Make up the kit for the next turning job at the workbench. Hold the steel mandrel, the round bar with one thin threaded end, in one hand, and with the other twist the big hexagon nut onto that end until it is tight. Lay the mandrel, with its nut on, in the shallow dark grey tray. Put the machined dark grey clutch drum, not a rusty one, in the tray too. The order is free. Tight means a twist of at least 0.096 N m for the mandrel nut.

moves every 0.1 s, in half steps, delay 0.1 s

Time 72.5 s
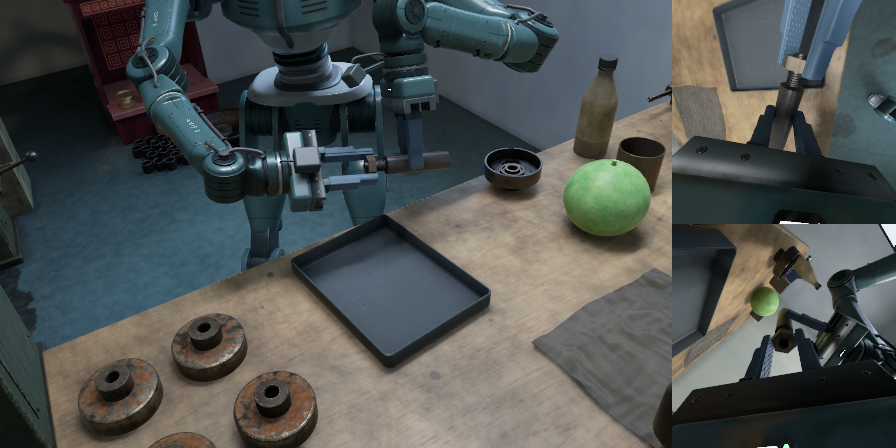C537 R502613439597513522493430571031e411592491 L515617441504593463476537590027e571594500

R502500499620516525500
R500498500620516525500
R502500499620516525500e499488498
R500498500619518523500
R502498499619518523500
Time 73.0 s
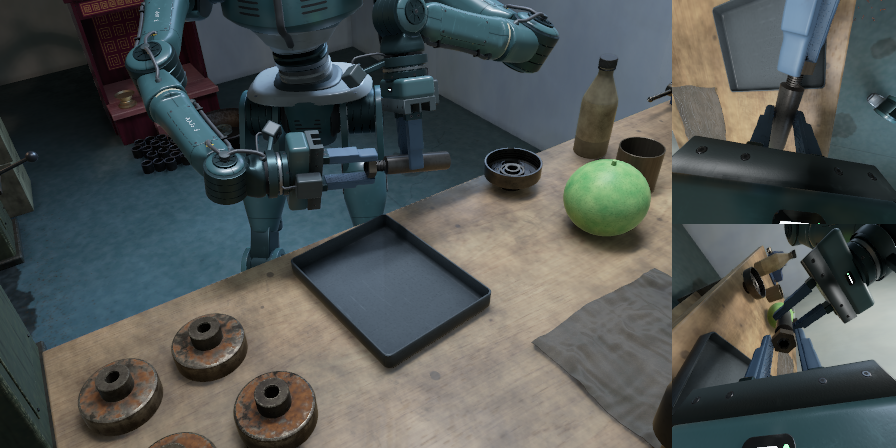C537 R502613439597512523517403481031e412590490 L515617441504593463476537590027e571594500

R502498499620516525500
R502500499620516525500
R502500499618518525500
R502500499618518525500
R502500499620518525500e500484494
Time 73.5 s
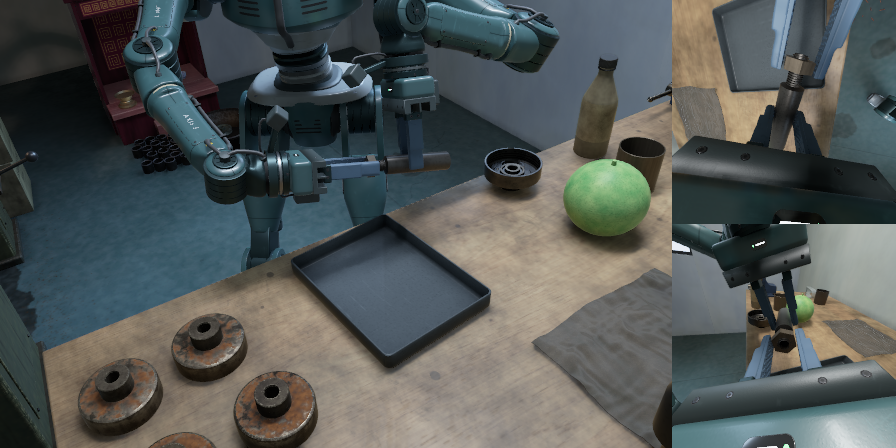C537 R502613439597512522524478406031e411587489 L515617441503593463477537590027e572594500

R502500499620518525500
R502500499618518525500
R502500499618516525500
R502500499620516525500
R502500499621516527500
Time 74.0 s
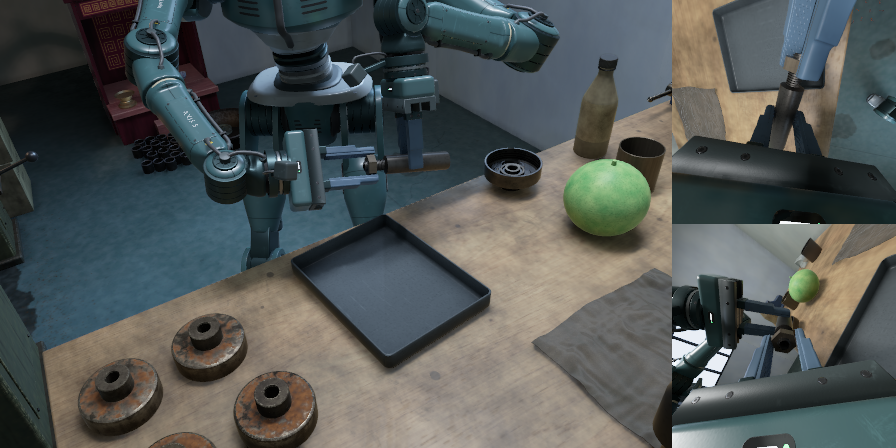C537 R502613439597512522502584446031e412584488 L515617442503593463476537590027e572594501

R502500499619516527500
R502500501609516524514
R502500501572510516500
hold
hold
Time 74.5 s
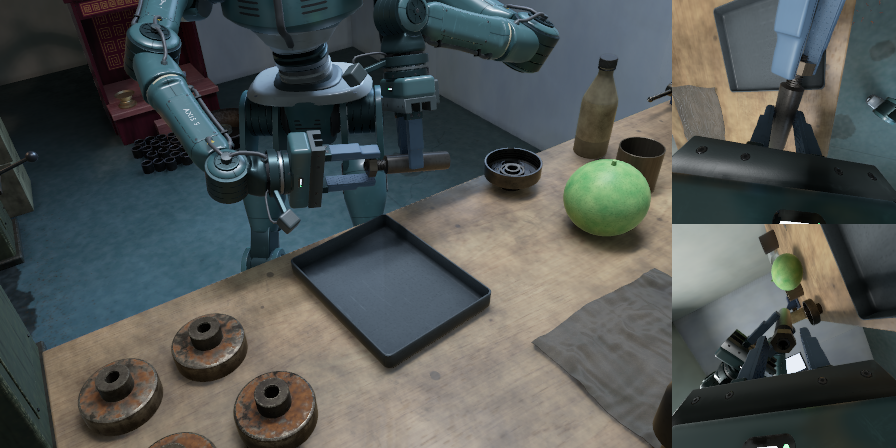C537 R503613439597513522483597518045e412582488 L515617441503593463475537590027e572594501

hold
hold
R500500500451494489500
R500500500404488478500
R498500501382486475500e494506500
R498500501380486475500
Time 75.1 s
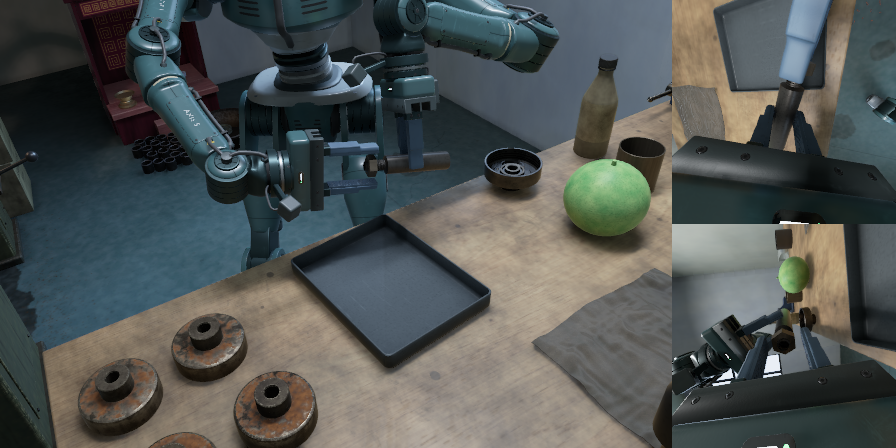C537 R503613439597512521494596474045e412583488 L515617441503593463475537590027e572594500

R498500501380486475500
R500500500382486475500
R500500500380484475500
R500500500380484475500
R501500502379484473500
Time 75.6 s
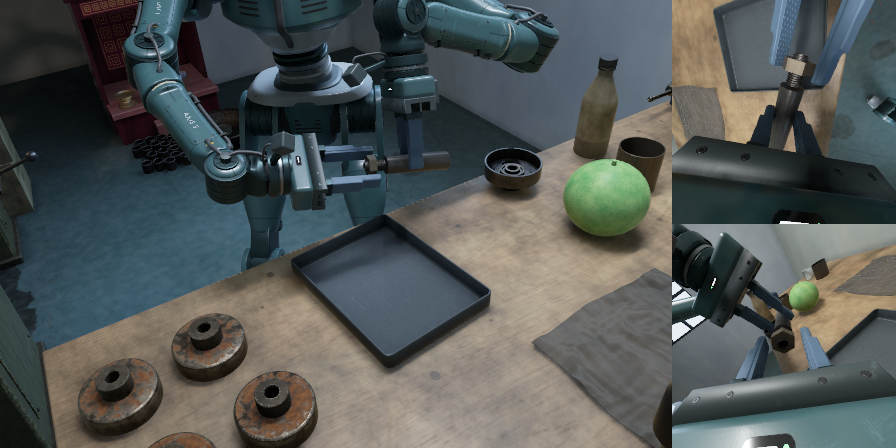C537 R503613439597512521518520404045e411586489 L515617441503593463475537590027e572594500

R499500502379486473500
R498500501380486475500
R498500501382486475500e501504502
R501500502382484475500
R501498502380484475500
